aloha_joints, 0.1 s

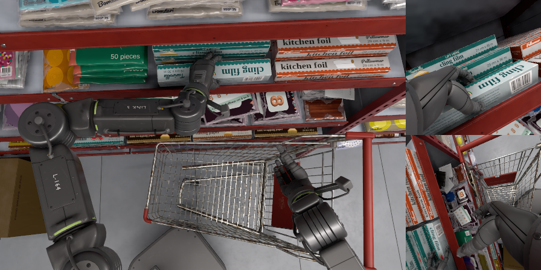R joints 98 16 -90 96 -101 52 1, 530 154 1286, 25 94 -22, 25 -28 -93, 75, tips 13 -4 105, 18 83 105, 3 83 105, -11 84 102, -23 83 88. L joints 85 79 -90 116 22 -70 109, 564 426 1220, 54 6 -84, -55 -73 -41, 42, tips 13 -14 105, 20 -70 106, 6 -69 104, -9 -36 47, -19 -35 42. Torso joints 898. Camera 303 165 1986, 16 19 -97, 78 -63 0
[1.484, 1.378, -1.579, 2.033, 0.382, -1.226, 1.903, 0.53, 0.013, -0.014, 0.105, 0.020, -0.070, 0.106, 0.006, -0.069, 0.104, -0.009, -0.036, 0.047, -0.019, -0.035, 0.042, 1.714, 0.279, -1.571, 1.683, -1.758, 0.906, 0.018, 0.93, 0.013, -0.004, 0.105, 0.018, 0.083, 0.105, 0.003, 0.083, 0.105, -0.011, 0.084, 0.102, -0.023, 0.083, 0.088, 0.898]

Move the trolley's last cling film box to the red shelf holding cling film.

[1.482, 1.378, -1.580, 2.033, 0.378, -1.226, 1.907, 0.35, 0.014, -0.026, 0.103, 0.019, -0.064, 0.106, 0.006, -0.064, 0.104, -0.009, -0.036, 0.047, -0.019, -0.035, 0.042, 1.714, 0.279, -1.571, 1.682, -1.758, 0.906, 0.017, 0.93, 0.012, -0.004, 0.105, 0.018, 0.084, 0.105, 0.003, 0.083, 0.105, -0.011, 0.084, 0.102, -0.023, 0.083, 0.089, 0.898]
